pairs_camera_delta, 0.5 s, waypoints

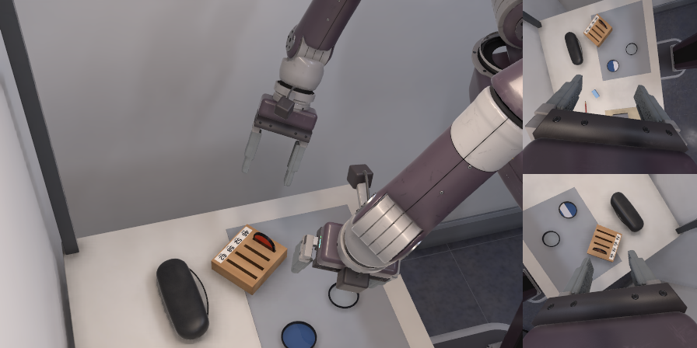R 11 -5 1351, -30 91 30, -95 -29 -9, 64. L 100 127 1063, -17 32 93, 97 21 11, 94. Camera 1184, 1 -66 -75

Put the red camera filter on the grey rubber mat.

R: position x=+4 y=+78 z=+40 rotation rx=-14.0 ry=+24.6 rz=+13.7 | L: position x=+0 y=+0 z=+0
